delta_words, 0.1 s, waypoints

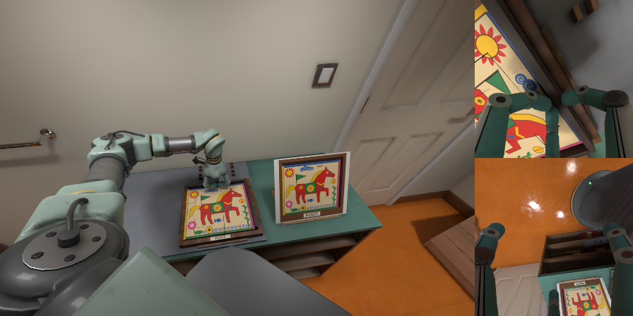R 453 319 -77, 0 100 0, -85 0 52, 142, tips 0 -82 147, 71 41 147, -71 41 147. L -89 602 482, 0 100 0, -14 1 99, 13, tips 0 20 133, 9 -8 130, -9 -8 130. Base. Camera 1417, 0 68 74, 100 0 0

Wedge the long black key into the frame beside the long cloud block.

R right 0 tipaway 0 L up 39 tipaway 1 open 28t500513502i518492503m482492503 B500500500
